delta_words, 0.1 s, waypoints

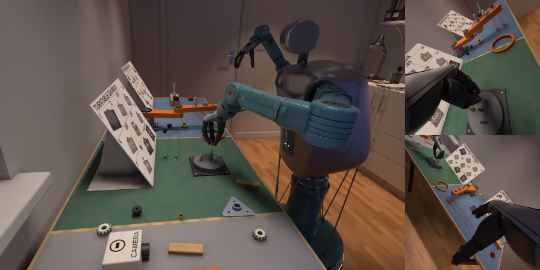R 259 147 1441, 0 100 0, -88 0 -47, 96, tips 15 -12 123, 24 105 124, 6 106 125. L 55 350 788, 0 100 0, 70 0 -72, 3, tips 15 -37 124, 24 -53 126, 6 -57 125. Base. Camera 440, 2 38 92, 100 -5 0

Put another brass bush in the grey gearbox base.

R up 1 ccw 1t500500500i499500500m499500500 L right 2 down 15 tipaway 0 close 3t499496499i500500500m500504498 B500500500
